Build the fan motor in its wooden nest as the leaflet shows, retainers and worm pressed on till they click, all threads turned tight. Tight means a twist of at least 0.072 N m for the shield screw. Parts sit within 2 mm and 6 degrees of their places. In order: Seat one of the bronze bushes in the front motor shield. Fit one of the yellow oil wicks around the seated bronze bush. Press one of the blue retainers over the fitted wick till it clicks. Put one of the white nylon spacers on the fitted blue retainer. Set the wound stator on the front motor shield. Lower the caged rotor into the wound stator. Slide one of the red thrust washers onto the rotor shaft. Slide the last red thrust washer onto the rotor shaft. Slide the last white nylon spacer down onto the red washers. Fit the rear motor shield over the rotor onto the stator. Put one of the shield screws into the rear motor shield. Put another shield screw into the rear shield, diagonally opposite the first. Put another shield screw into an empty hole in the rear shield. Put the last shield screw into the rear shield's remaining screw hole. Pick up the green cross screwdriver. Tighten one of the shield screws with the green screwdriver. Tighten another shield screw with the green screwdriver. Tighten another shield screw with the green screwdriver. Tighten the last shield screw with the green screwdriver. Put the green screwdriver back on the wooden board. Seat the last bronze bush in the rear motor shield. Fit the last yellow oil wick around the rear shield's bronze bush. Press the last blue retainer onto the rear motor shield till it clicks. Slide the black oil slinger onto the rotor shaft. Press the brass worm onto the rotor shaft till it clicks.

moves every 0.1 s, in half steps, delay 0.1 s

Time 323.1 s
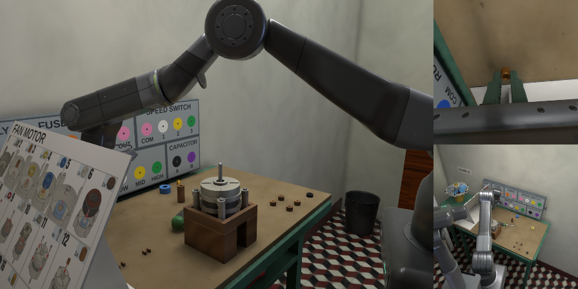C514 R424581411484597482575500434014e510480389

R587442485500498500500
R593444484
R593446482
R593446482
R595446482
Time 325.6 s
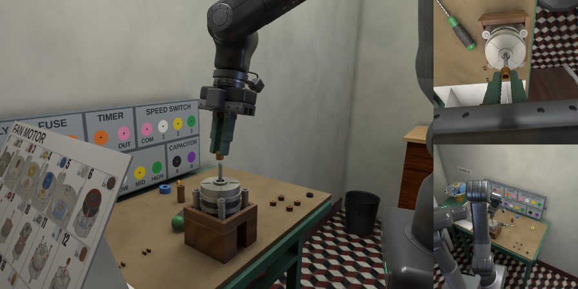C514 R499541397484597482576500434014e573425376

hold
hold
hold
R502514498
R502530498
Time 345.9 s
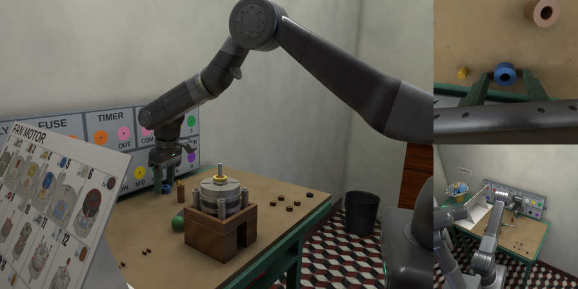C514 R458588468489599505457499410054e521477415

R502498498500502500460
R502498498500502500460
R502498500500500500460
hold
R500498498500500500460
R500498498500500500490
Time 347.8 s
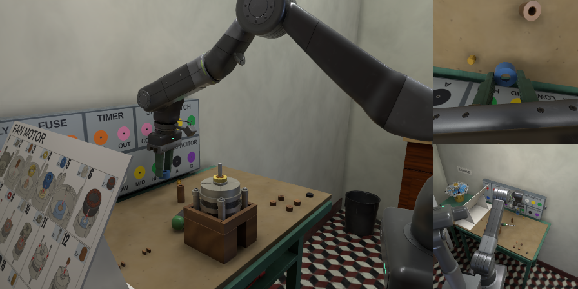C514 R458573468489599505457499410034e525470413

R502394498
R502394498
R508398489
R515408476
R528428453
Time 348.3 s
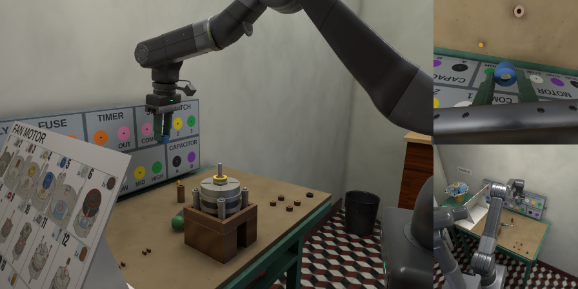C514 R459546467489599505457499410034e532459409

R539450435
R547472421
R552490412500500500500
R555498408
R557498407
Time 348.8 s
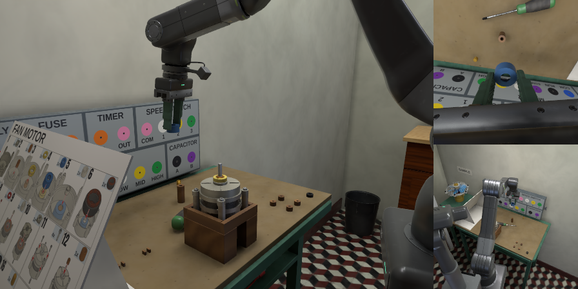C514 R470537448489599505457500410034e544443397

R557498409
R555498408
R554498410
R556498411
R557498409500500500500
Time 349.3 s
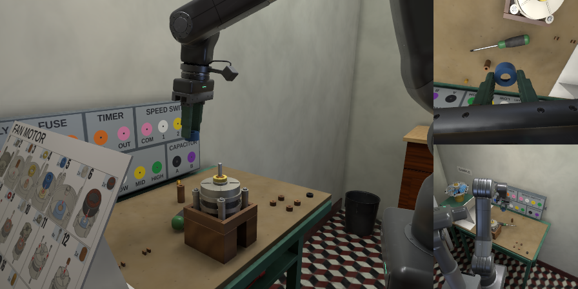C514 R484537423489599505457500410034e559431383

R555498408
R552498416
R546498425
R534498444
R521498464
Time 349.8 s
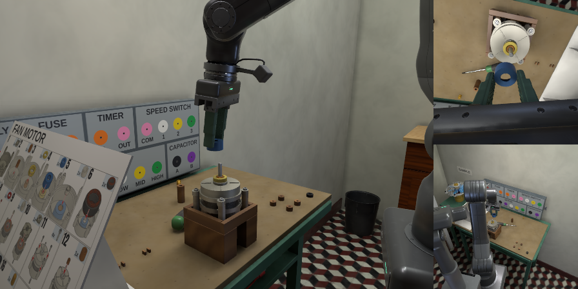C514 R497537401489599506457500410034e573425373

R510500483
hold
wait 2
R502498500
R502500500
R502510500
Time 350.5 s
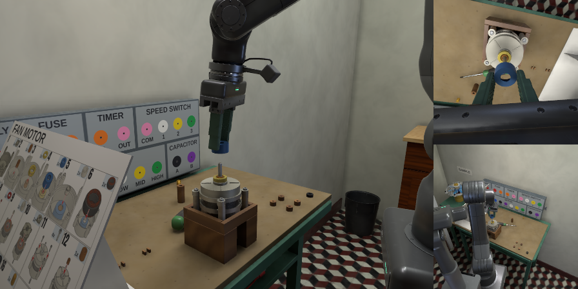C514 R499537398489599505457500410034e576424371

R502520502
R502524502
R502524502
R502520500
R502514500
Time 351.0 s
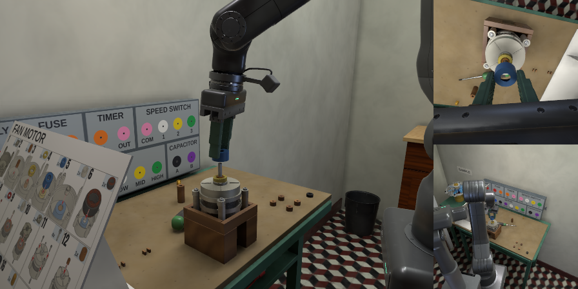C514 R499542398489599505457500410034e573425372

R502508500
hold
hold
hold
R500512498
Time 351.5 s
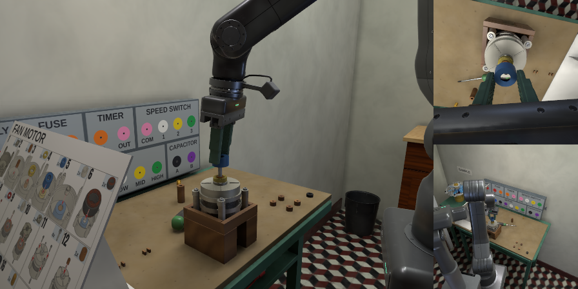C514 R499544398489599505457500410034e572425372

R500528498
R502538500
R502540500
R502532500
R502522500
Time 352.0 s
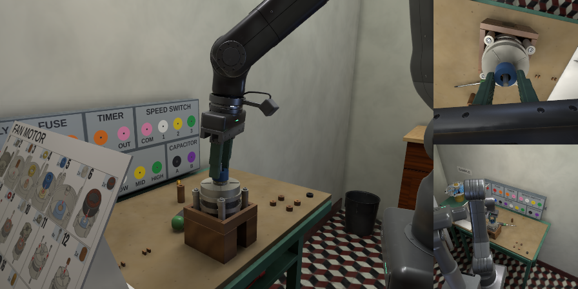C514 R499552398489599505456500410034e566427372

R502516500
R502518500
R502518500500500498500
hold
hold
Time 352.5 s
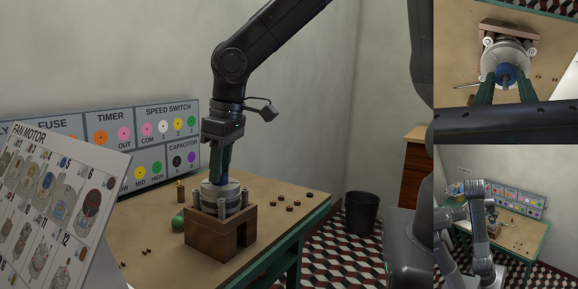C514 R499554398488599506457500410034e564428373

R502508500
R502502500500500498510
R502500500
hold
hold
R502496498
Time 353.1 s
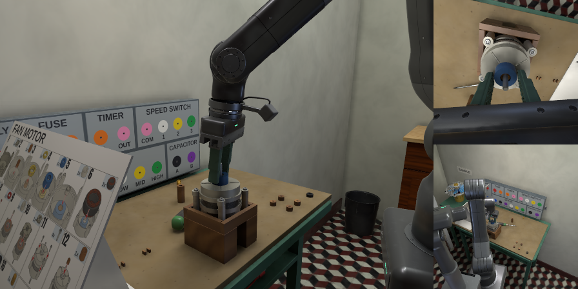C514 R499554398489599506457500410044e564428372

R504488499497500494500
R506480499494500487500
R506478499492500487500
R504478499494500487500
R504486499
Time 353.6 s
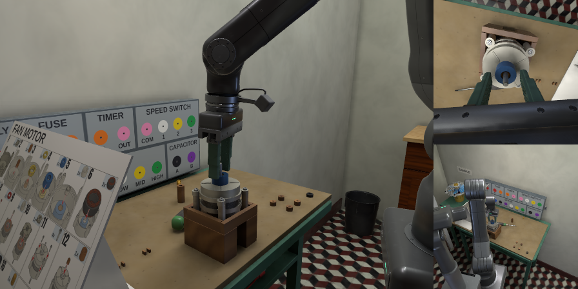C514 R500551398496600502457500410044e564428373

hold
hold
R502498500500500500474
hold
hold
hold
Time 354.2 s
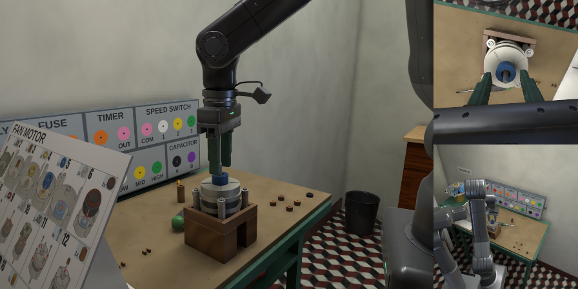C514 R500549398500600501457501410044e564428373

hold
hold
R502502500
R502508500
R502514500
R502518500
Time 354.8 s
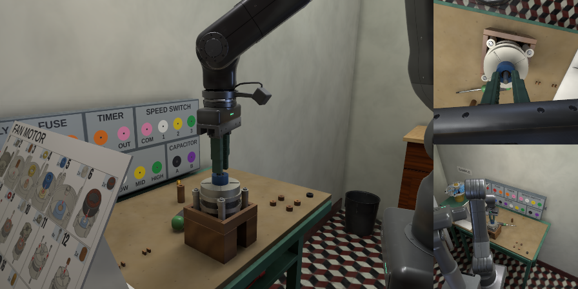C514 R500550398500600501457501410018e564428373

R502518500
R502520500
R502526500
hold
R502526500
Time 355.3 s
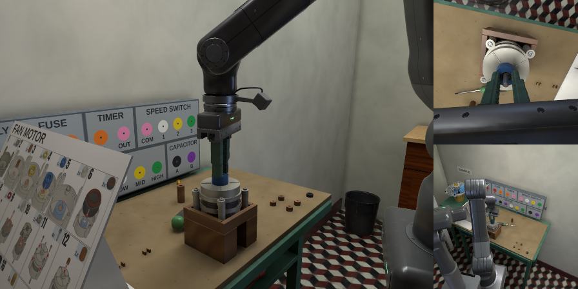C514 R500552398499600501457500410018e562429373

hold
hold
R502508500
R502488500
R502458500
R506432503500500500500
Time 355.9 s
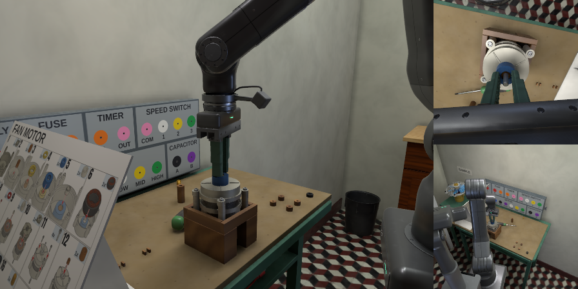C514 R500550398500600500457500410018e563429373

R517440512
R529466524500500500520
R547496541
R561518555
R572532564
